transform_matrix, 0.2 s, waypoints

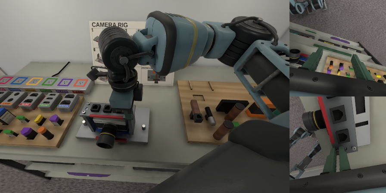R 428 -94 146, -1 0 -100, 85 -52 -1, 9. L 367 271 270, 0 0 -100, 42 91 0, 70. Base. Head -27 47. Camera 201 -36 466, 61 -31 -73, -45 -89 0
right matrix: 0.521 0.853 -0.015 0.428 0.853 -0.521 -0.004 -0.094 -0.011 -0.011 -1.000 0.146; gripper: 0.009
left matrix: -0.906 0.424 -0.002 0.367 0.424 0.906 0.002 0.271 0.003 0.001 -1.000 0.270; gripper: 0.070
base: 0.000 0.000 0.000
head: -0.465 0.812

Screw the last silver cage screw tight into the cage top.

right matrix: 0.878 0.478 -0.014 0.428 0.478 -0.878 -0.008 -0.094 -0.016 0.000 -1.000 0.146; gripper: 0.000
left matrix: -0.906 0.424 -0.002 0.367 0.424 0.906 0.002 0.272 0.002 0.001 -1.000 0.270
